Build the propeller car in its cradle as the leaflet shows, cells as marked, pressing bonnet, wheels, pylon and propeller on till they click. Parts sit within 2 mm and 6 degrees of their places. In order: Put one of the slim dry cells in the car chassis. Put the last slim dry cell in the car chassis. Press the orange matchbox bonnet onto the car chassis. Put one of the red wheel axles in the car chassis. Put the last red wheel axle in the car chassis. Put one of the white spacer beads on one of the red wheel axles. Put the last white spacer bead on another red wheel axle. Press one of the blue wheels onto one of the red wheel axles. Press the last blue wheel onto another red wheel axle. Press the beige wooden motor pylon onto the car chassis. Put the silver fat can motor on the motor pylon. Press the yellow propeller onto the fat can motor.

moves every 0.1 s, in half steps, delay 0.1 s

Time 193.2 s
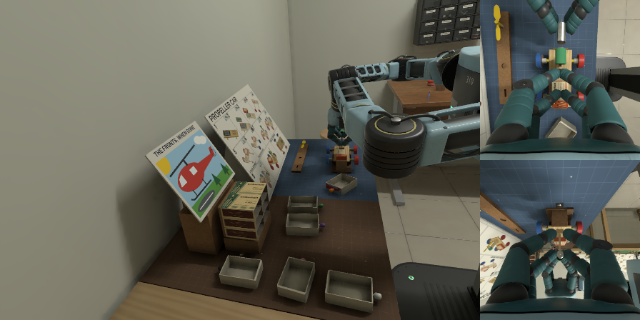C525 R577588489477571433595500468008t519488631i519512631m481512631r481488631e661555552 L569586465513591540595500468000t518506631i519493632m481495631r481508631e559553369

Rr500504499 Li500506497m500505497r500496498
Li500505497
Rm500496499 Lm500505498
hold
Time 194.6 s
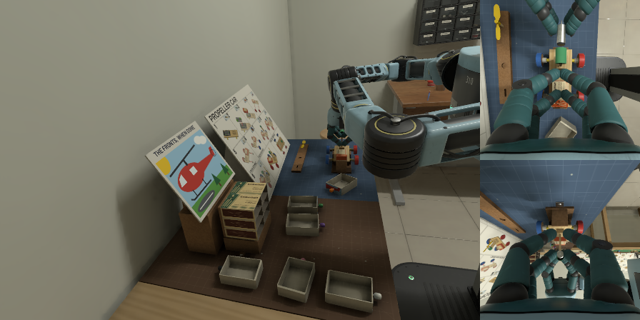C525 R577588489477571433595500468008t519488631i519512631m481512631r481488631e661556552 L569586465513591540595500468000t518506631i519493631m481495631r481508630e559553369

R500498496494498502500m500495498 Lr500497499
R500498496 L504498504
Rr500504498
hold
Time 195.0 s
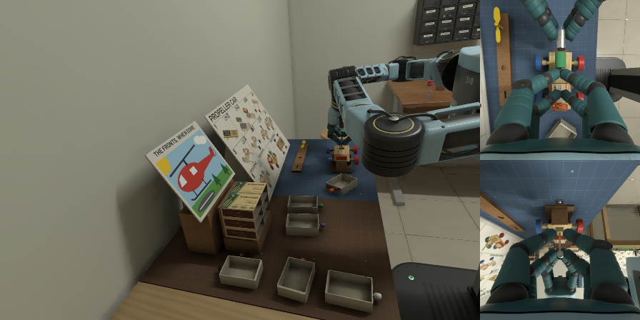C525 R577588488477568431595500469008t519488631i519512631m481512631r481488632e661556552 L569586467513591540595500468000t518506631i519493631m481495631r481508631e559552370

R502498498
hold
Rr500505498
hold
R500498496 Lt500498499
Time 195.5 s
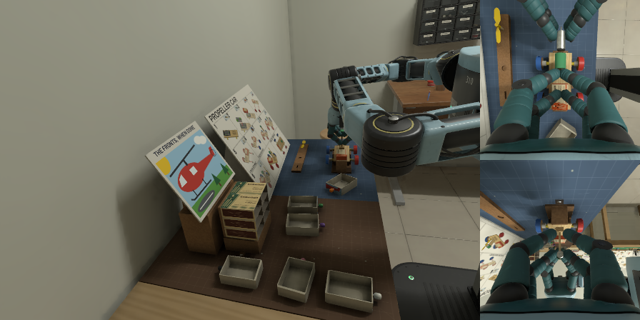C525 R577588488477568431595500469008t519488631i519512631m481512631r481488631e661556552 L569586467513591540595500468000t518506631i519493631m481495631r481508631e559552370

R498498492 Lr500497498
R498498490 Lm500503498
R498500486
R497500484
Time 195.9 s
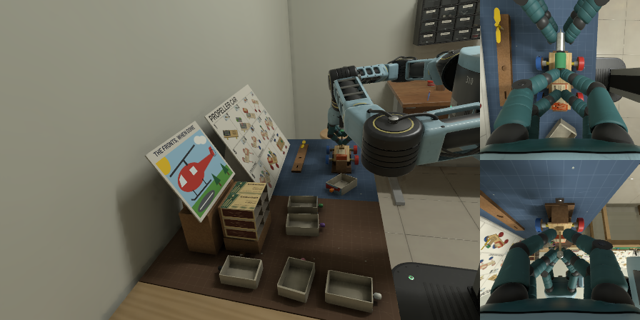C525 R576588487477568431595500469008t519488631i519512631m481512631r481488631e660556552 L569586467513591540595500468000t518506631i519493631m481496631r481509630e559552370

R495498480
R495498480 Li500503498
R495498478
hold
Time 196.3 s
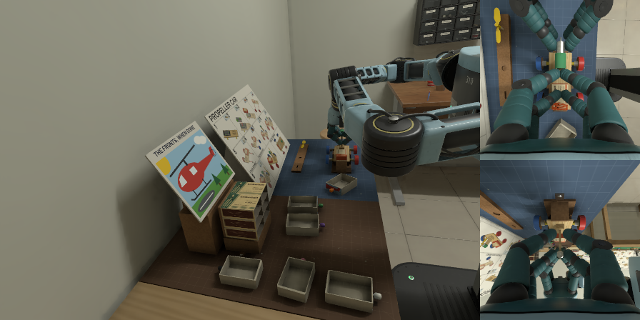C525 R575588485477568431595500469008t519488631i519512631m481512631r481488631e659557552 L569586467513591540595500468000t518506631i519493631m481495630r481508630e559552370

Lt500499499
hold
hold
Rr500505497 Lt500496498i500507497m500507497r500493498
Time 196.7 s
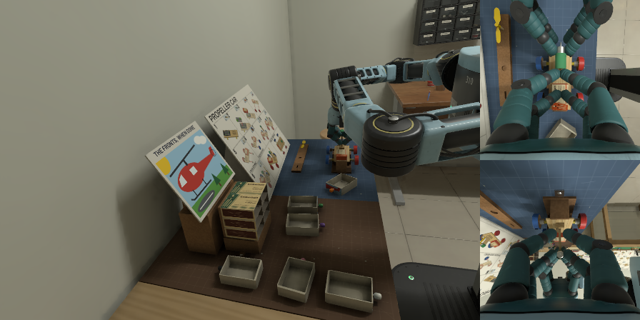C525 R575588483477568431595500469008t519488631i519512631m481512631r481488631e658557552 L569586467513591540595500468000t518507630i519493630m481495630r481508630e559552370

Lt500490496i500514493m500514493r500486494
Lt500487494i500519490m500518490r500482491
Rr500505498 Lm500518490r500482491
Lt500489495i500517491m500516491r500484492
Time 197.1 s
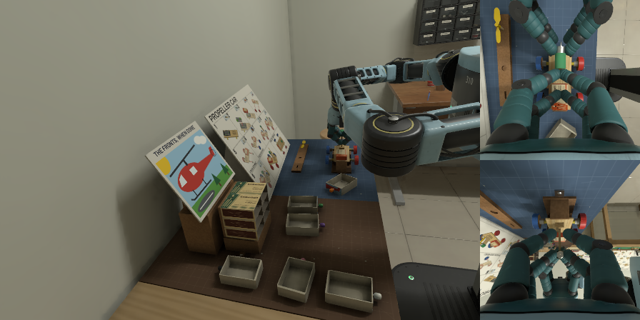C525 R575588483477568431595500469008t519488631i519512631m481512631r481488630e658557552 L569586467513591540595500468000t518505630i519494630m481496630r481507630e559552370

Lt500488494i500519490m500518490r500482491
Rt500492500i500508500m500504499r500497499
Rm500506499r500495499
Rm500506499r500494500 Lt500487494i500520490m500519490
